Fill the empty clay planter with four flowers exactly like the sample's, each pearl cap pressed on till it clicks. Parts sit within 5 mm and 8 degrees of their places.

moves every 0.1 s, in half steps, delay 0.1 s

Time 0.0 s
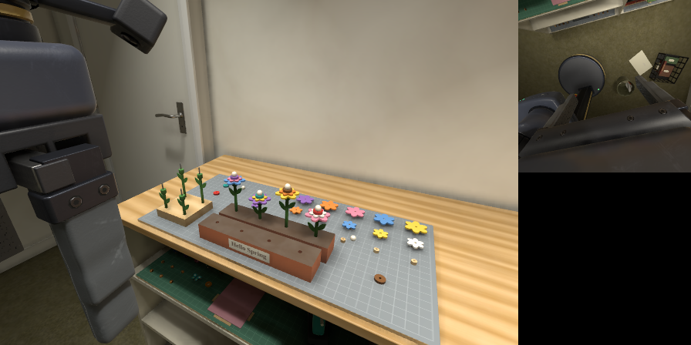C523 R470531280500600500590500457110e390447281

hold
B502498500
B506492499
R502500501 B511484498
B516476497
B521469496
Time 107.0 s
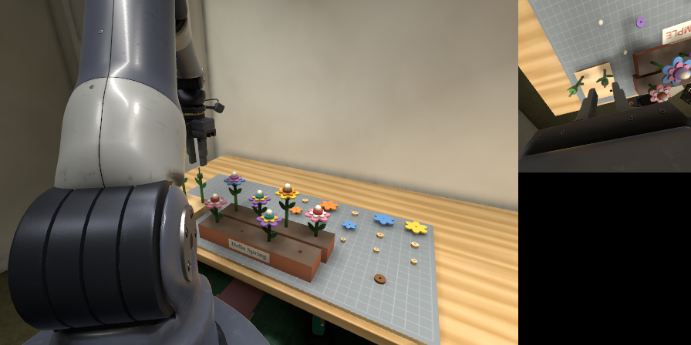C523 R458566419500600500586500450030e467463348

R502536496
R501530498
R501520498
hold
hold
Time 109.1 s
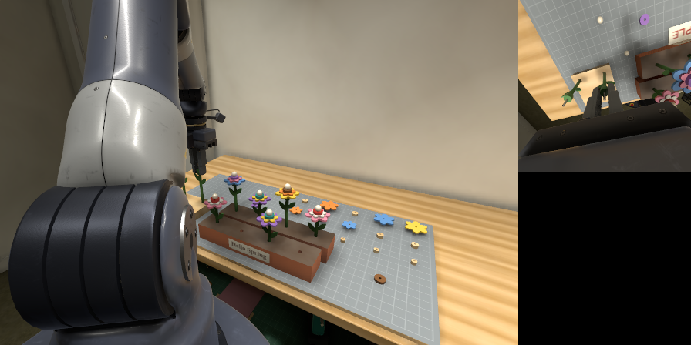C523 R458570419500600500586500450015e466464350

R519408476
R529410461
R539418448
R548428439
R554438431
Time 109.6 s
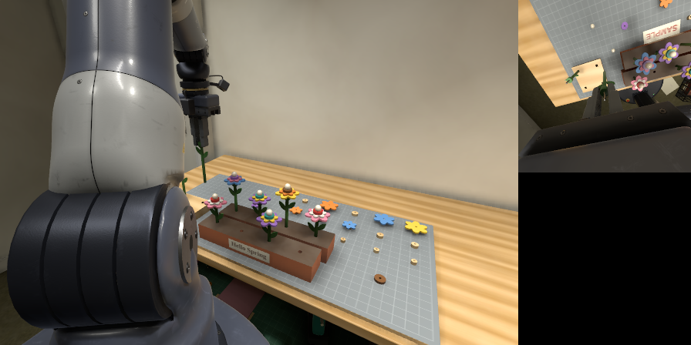C523 R464547412500600500586501450015e470455335

R559450427
R561466422
R563486418
R563514423
R557540430
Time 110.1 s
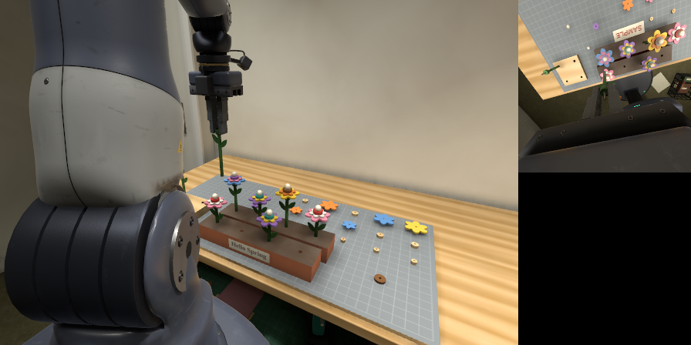C523 R480536391499600501586501450015e474447313

R544562446
R529576461
R517574477
R511562488
R505546494
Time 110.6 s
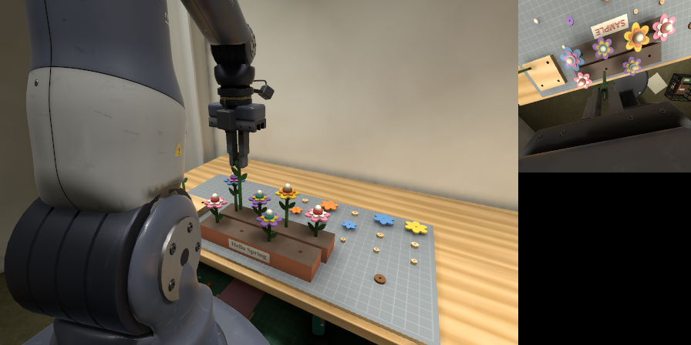C523 R491553379500600500586500450015e476447311

R502532496
R501514498
R500504500
hold
hold
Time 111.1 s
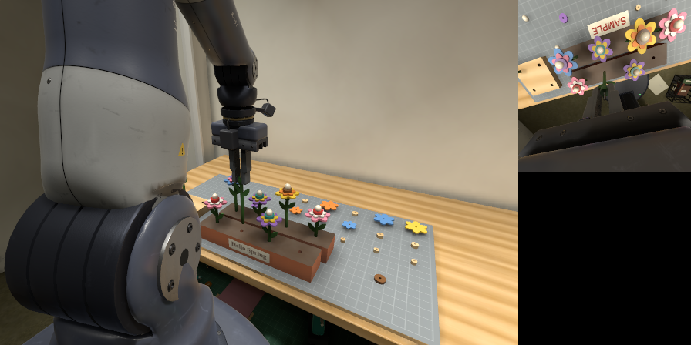C523 R491560378500600500586500450015e477448315

R498506495
R496514491
R496514491
R498512495
R501512498
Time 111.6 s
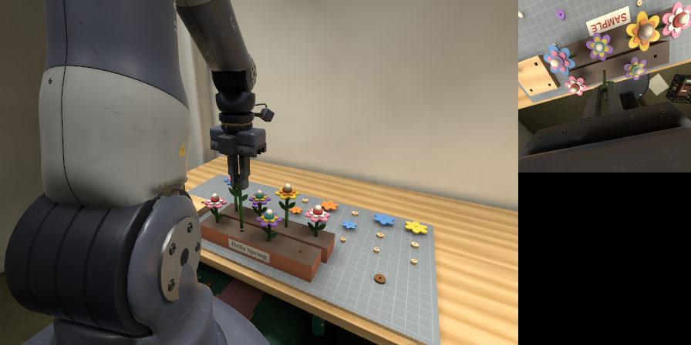C523 R490563377500600500586500450015e477448316

R500514500
R501520498
R501526498
R501528498
R501524498
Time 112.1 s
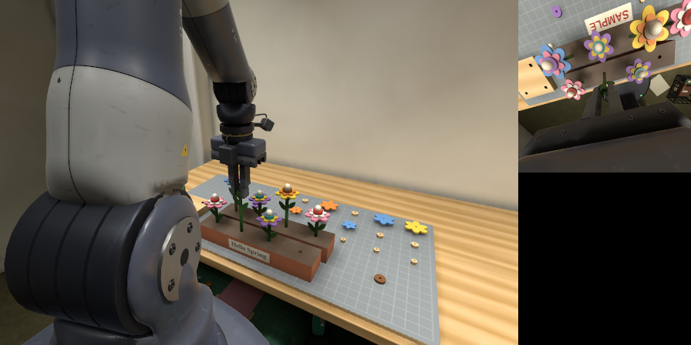C523 R490569377500600500586500450015e478449320

R501516498
R500508500
R501504498
hold
hold
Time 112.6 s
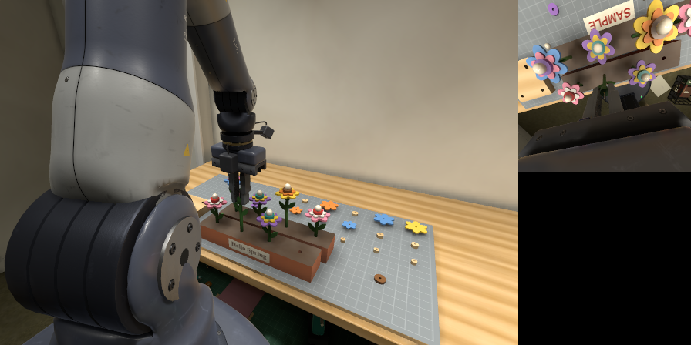C523 R490572377500600500586500450015e479450323

hold
R500500500500500500513
hold
hold
R501498498
hold
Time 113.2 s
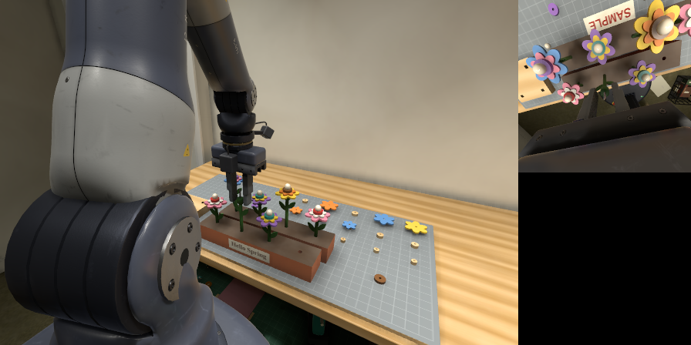C523 R490572377500600500586500450028e479450323

hold
hold
hold
hold
R501480498
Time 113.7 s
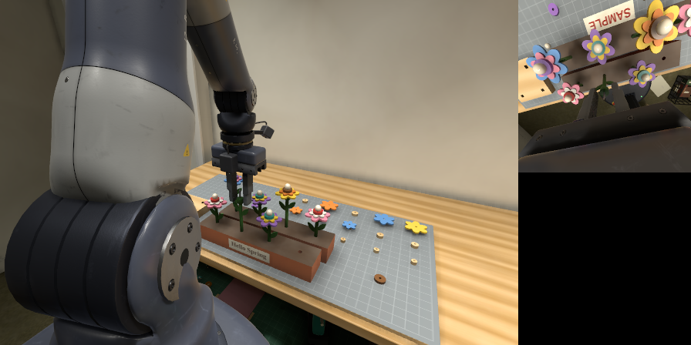C523 R490572377500600500586500450028e479450323

R501460498500500500537
R510440498
R524430501
R556446505500498500500
R586468509500496500500
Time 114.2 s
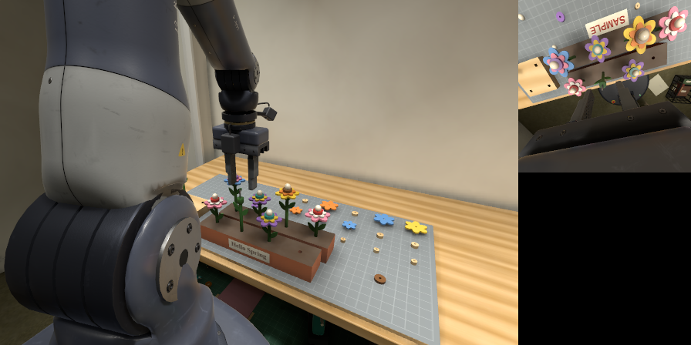C523 R493560377500600500586500450048e478447315

R603488511500494500500
R605502510500494500500
R604510509500494500500
R604514509500492500500
R604520509499492497500
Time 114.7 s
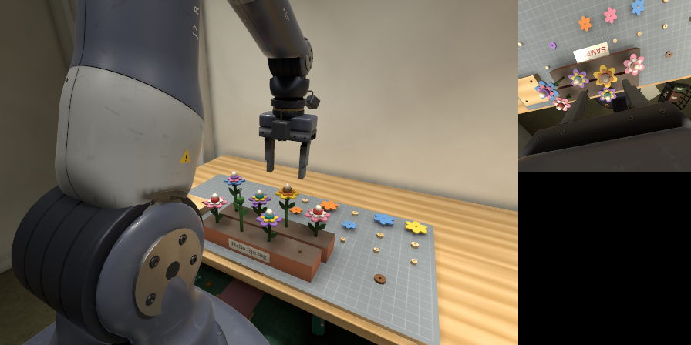C523 R519557380499600500589501454065e487450320

R602522508499494497500
R602524508501494498500
R599528509501492498500
R599530509501492498500
R599530509500492500500
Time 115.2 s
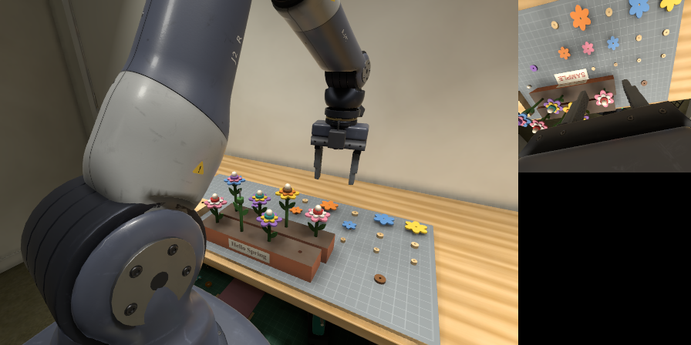C523 R547563383499600500592501461065e503458329

R597532508500494500500
R595536509501494498500
R595538509501492498500
R595540509501492498500
R592544510501494498500
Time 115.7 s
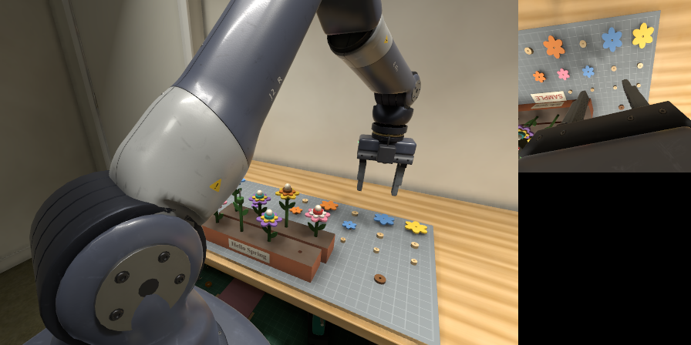C523 R574572387499600500594501467065e521472337

R588546508501494498500
R582548507501494498500
R571548506501494498500
R555548506
R541544503
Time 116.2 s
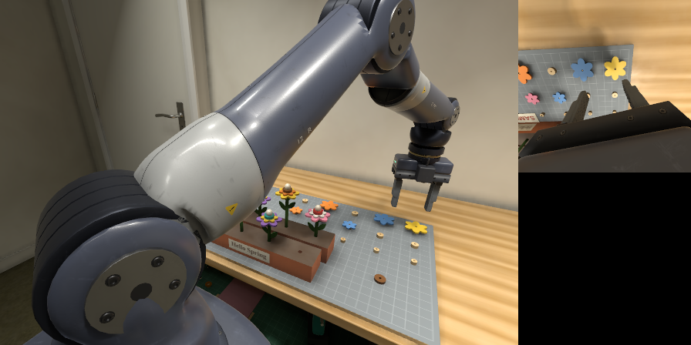C523 R598585389499600500596501473065e537493342

R524536501
R511526501
R502514501
hold
R498498499
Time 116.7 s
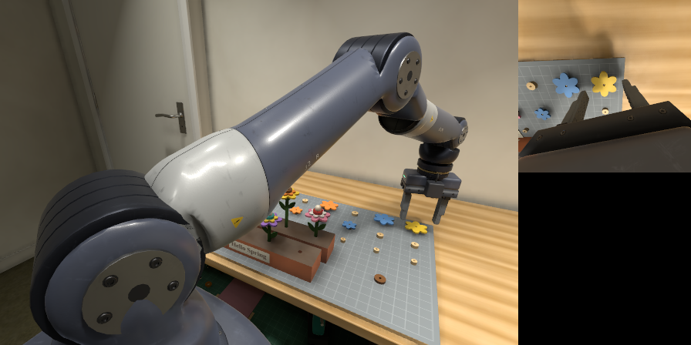C523 R604594390499600500596501473065e542504344

hold
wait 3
R496498500
hold
hold
hold
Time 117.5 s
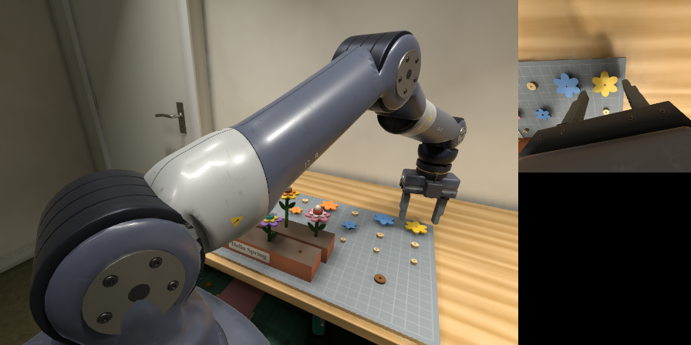C523 R604594390499600500596501473065e542504344

R500514500
R500530500
R498530499
R497522496
R499512497
hold
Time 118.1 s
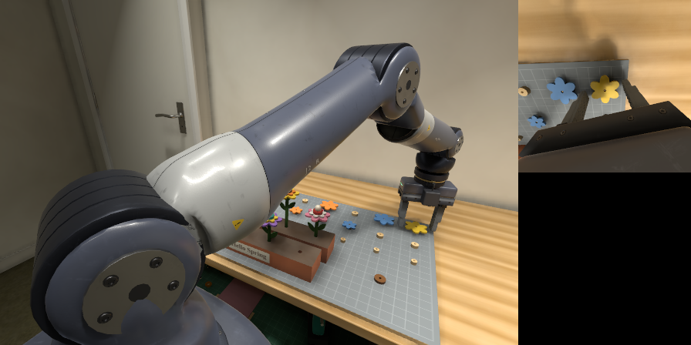C523 R604600391499600500596501473065e542507344

R498498499
R498498499498500499481
R498498499
hold
hold
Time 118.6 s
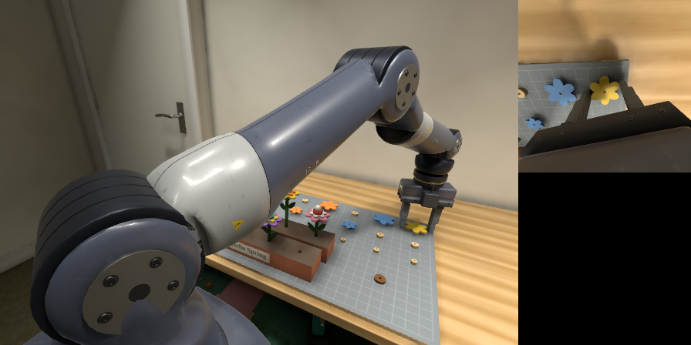C523 R604601391500600500596500473052e543508345

hold
hold
R496478498
R492458498
R476438499
R456430497
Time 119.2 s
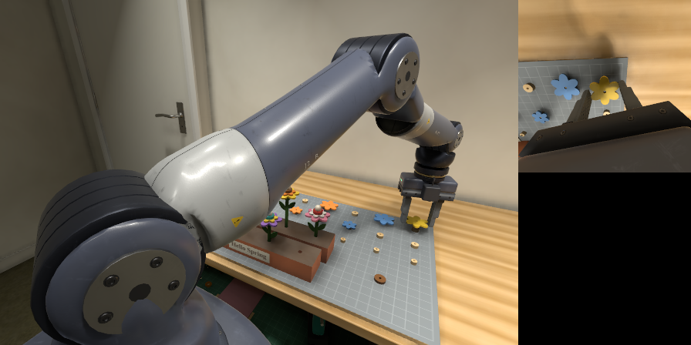C523 R603595390500600500596500473052e541504344

R435426495
R421432492
R411438494
R407446492
R404452493
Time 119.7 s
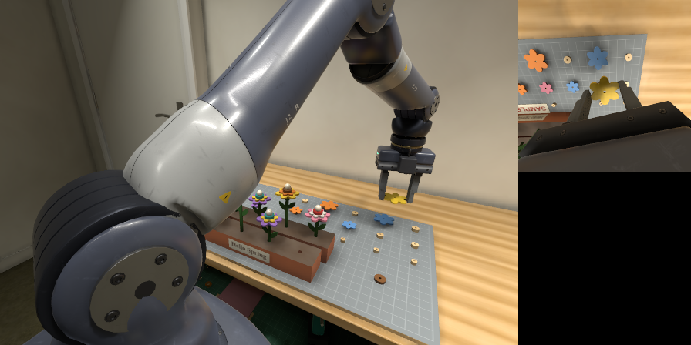C523 R583577389500600500596500473052e528481340

R403456492
R400458493
R400462493
R400466493
R395468493
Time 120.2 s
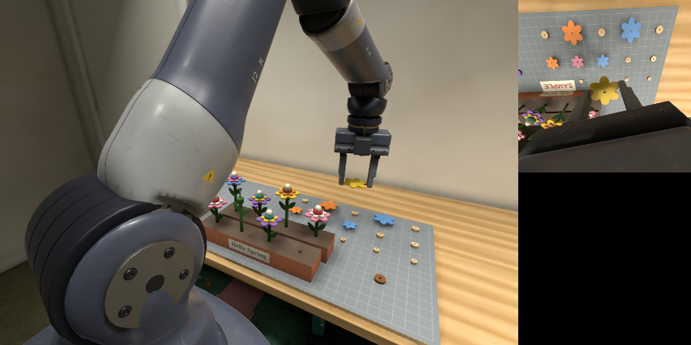C523 R555566387500600500596500473052e510464334

R397470493
R397472493
R395476493
R395478493
R394480492
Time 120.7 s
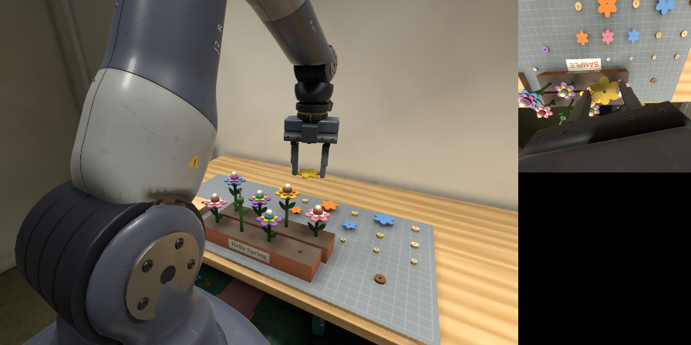C523 R527559385500600500596500473052e493453326

R395486493
R399492494
R405498495
R421504495
R439512495
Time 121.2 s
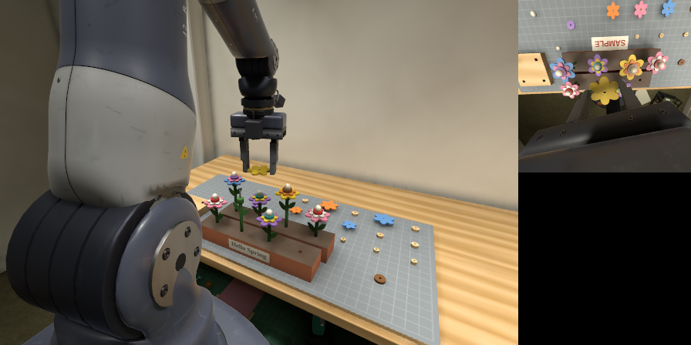C523 R499557383500600500596499473052e481449318

R459520497
R479520498
R492512498
R498504499
hold
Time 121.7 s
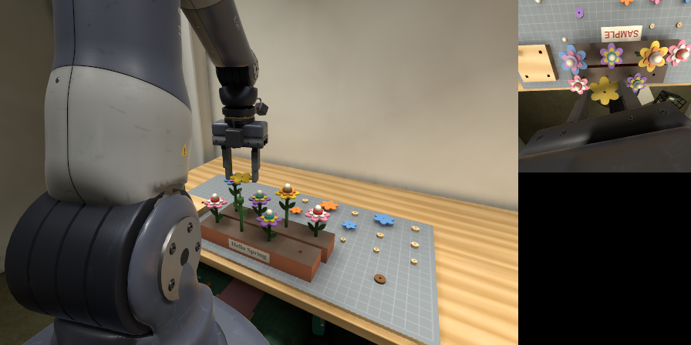C523 R491561382500600500596500473052e478449319

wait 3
R503500499
hold
hold
R501498498
hold
hold
R498504483
R493510469
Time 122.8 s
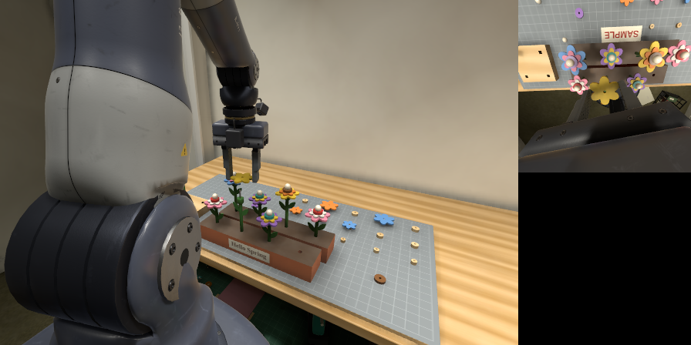C523 R492561382500600500596500473052e478449319

R494514472
R497516485
R497516492
R499514497
R501522498
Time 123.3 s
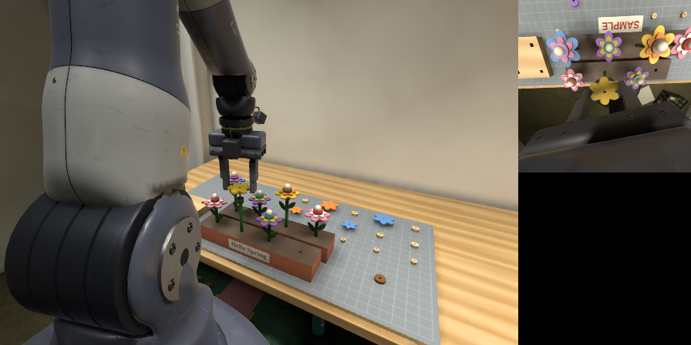C523 R490565377500600500596500473052e478448318

R501530498
R501522498
R501510498
hold
hold
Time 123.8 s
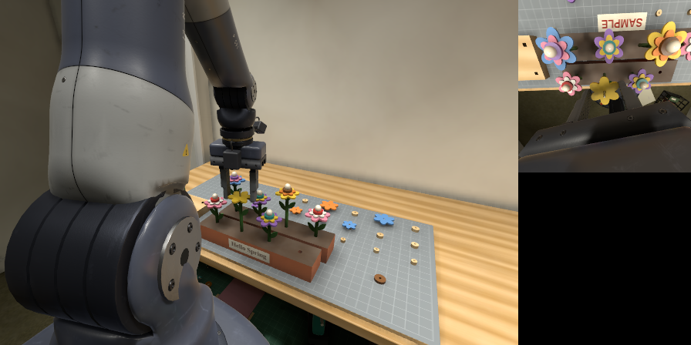C523 R490570377500600499596500473052e479449322

hold
R500500500500500500510
hold
hold
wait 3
R501480498
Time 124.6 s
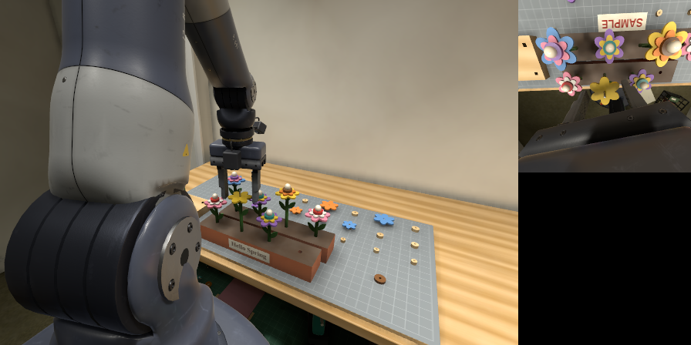C523 R490570377500600499596500473062e479450322

R504462500501500498486
R517452511501502498500
R533454528500506500500
R554474548499514502500
R569500561499522502500
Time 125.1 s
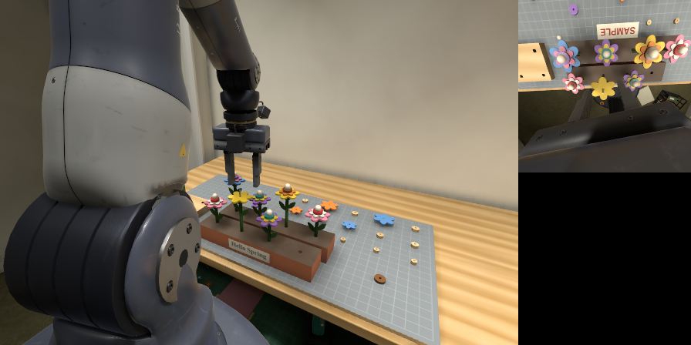C523 R494561380500600500596500471048e479448318

R575516569500526500500
R572526565501524498500
R569536563501524498500
R566546559500526500500
R562556555502526501500
